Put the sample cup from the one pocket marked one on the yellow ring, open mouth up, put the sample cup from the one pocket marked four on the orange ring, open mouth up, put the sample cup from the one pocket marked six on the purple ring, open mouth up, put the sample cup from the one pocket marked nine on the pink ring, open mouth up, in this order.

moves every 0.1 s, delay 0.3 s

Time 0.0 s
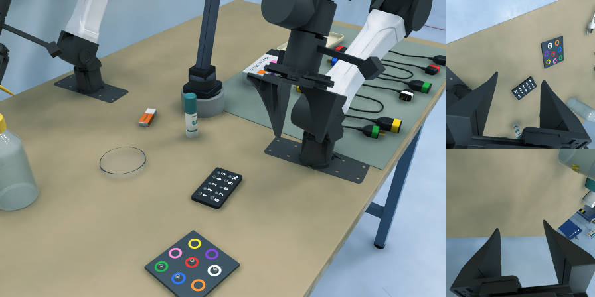C536 R384603436469577444537455418075 L526591381479590461407469480075

hold
L495502500500499499500
L488505500501499496500
L478508502501498492500
L469511504501496488500
L462510505497496487500
L459508505494496486500
L459510507491498486500
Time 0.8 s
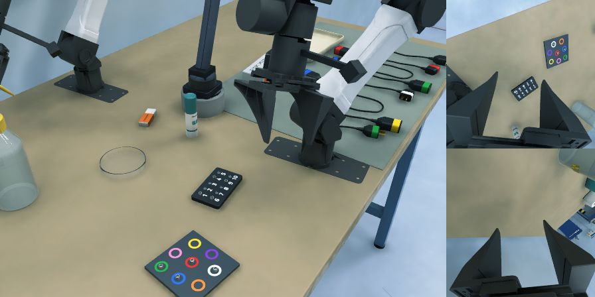C536 R384603436469577444537455418075 L520594382487592463405477478075

L460515507489499487500
L468520506488500491500
L477523504489501493500
L484522503492501495500
L490519502495501497500
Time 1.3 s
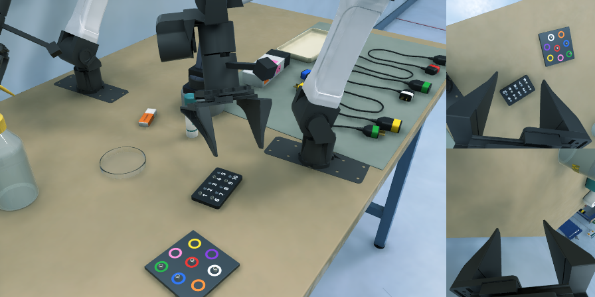C536 R384603436469577444537455418075 L500601385509587452403497476075

L494513501497501499500
hold
L499502500499500500500
hold
L499501500499500500460
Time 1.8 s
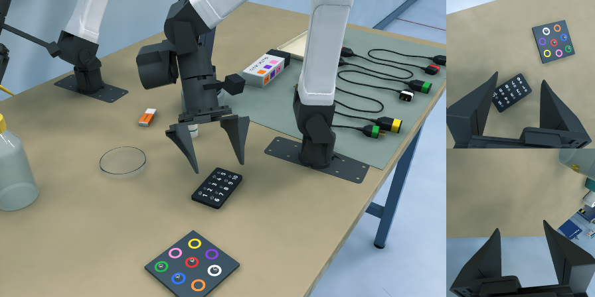C536 R384603436469577444537455418075 L494609386513581443402500478075

L498502501501501500460
L496505501503501500460
L492509503506502501471
L487512504509504501500
L484516505511504502500
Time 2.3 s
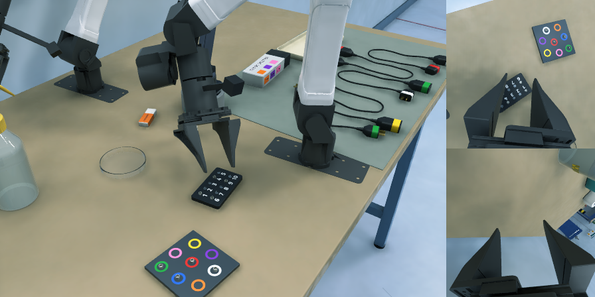C536 R384603436469577444537455418075 L494609386513582444402501478036

L484519505512504501500
L487520505511504500500
L490519504509504500500
L493516503507503500500
L497513502
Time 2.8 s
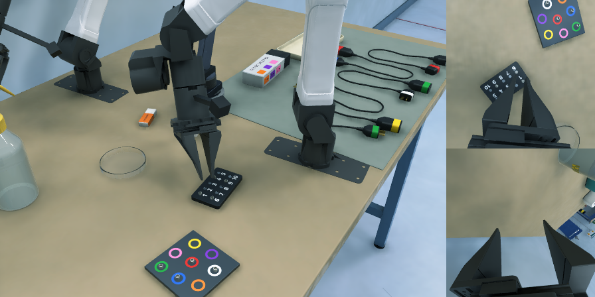C536 R384603436469577444537455418075 L488617388509590457401503485016

L499509501502501500500
hold
hold
L500502501
hold
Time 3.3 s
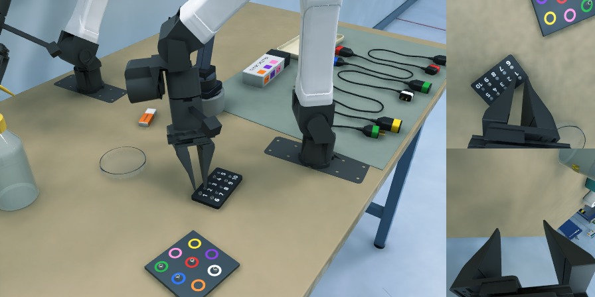C536 R384603436469577444537455418075 L486623389507593464401503489016

L501503499
L501506497
L501508498500500500500
L501508498
L501506498
L500505499500500501500
hold
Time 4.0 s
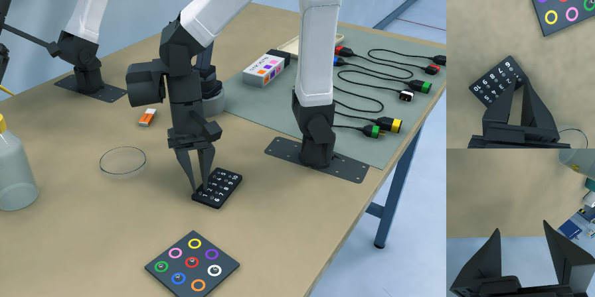C536 R384603436469577444537455418075 L486624389507593464401503489016

L501503499
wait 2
L501503500500500500497
hold
L501503499500500500497
hold
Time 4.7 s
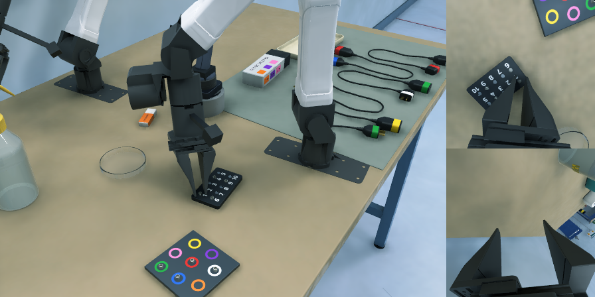C536 R384603436469577444537455418075 L486625389506593464401502489016

L502503500500500499497
hold
hold
hold
L500497499500500500500
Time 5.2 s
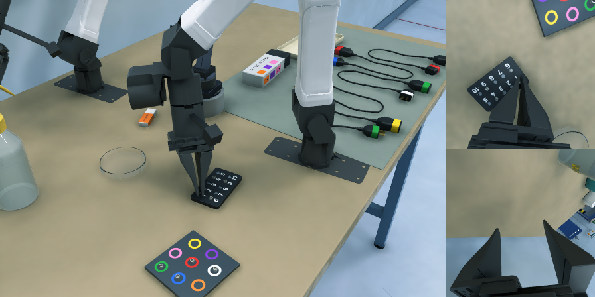C536 R384603436469577444537455418075 L486625389506593463401502489005

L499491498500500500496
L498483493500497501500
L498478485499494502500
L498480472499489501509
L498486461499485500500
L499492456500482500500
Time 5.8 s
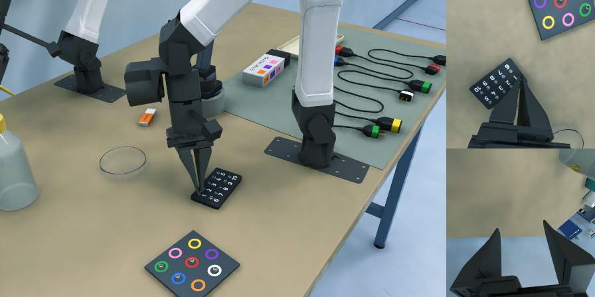C536 R384603436469577444537455418075 L486621387508593463401503486005

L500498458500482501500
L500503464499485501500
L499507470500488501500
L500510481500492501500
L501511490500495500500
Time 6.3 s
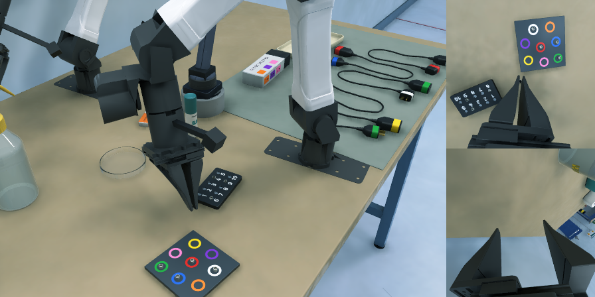C536 R384603436469577444537455418075 L485617368515592465408500461006

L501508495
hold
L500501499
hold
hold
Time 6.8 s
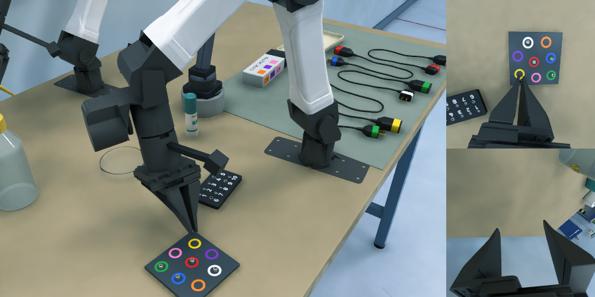C536 R384603436469577444537455418075 L485621361518592467412500452006

L501505497
L503508496501500499500
L504510496501500498500
L503510497
L502509498
L502507499
L502506499
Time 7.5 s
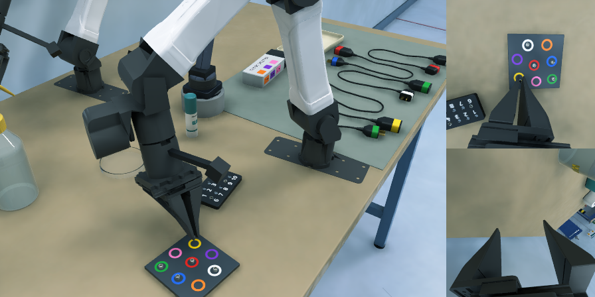C536 R384603436469577444537455418075 L486623360519592467412501452006

L502505500
L501504500
hold
hold
L501502499500500499511
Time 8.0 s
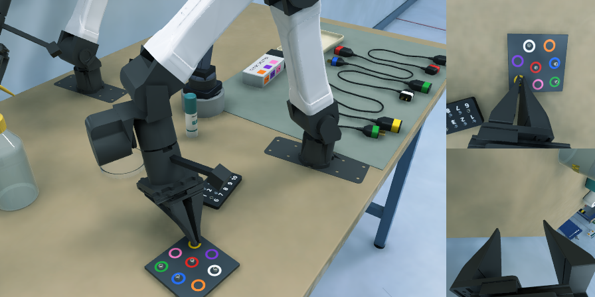C536 R384603436469577444537455418075 L486625360519593467412501452006

hold
hold
hold
hold
hold
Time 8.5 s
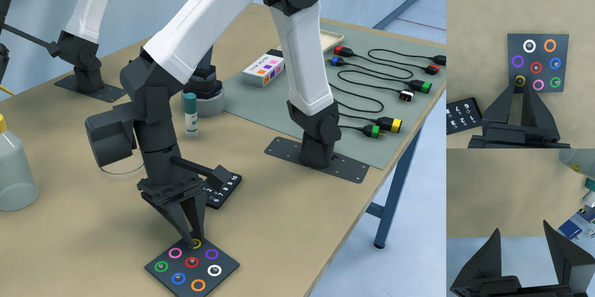C536 R384603436469577444537455418075 L486625360520592467412502452017

L500495499
L500489500500500500500
L501484506500502501500
L503482516500504501500
L505484531500508501500
L507489544500512500500
L510495551501514499500
L511499552501514499500
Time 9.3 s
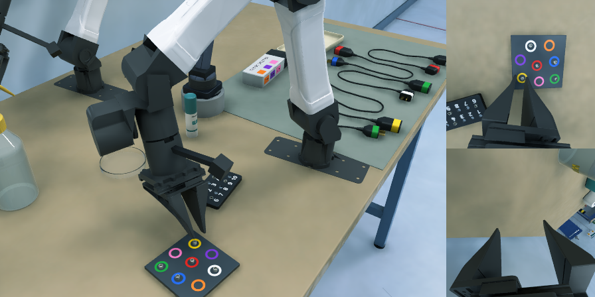C536 R384603436469577444537455418075 L487621362519593467411502454017

L511502549501513500500
L510504545500512500500
L507507538500511500500
L506509530500509500500
L505511520
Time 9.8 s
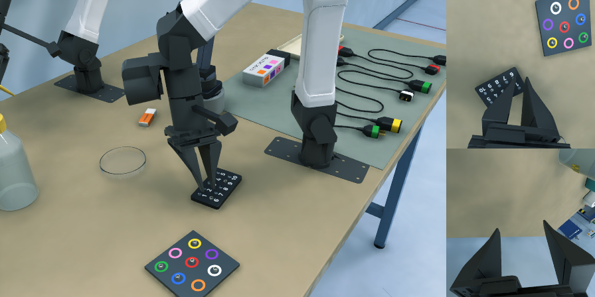C536 R384603436469577444537455418075 L490618386511593465403502475017

L503510511500502499500
L501507505
L501504502
hold
hold
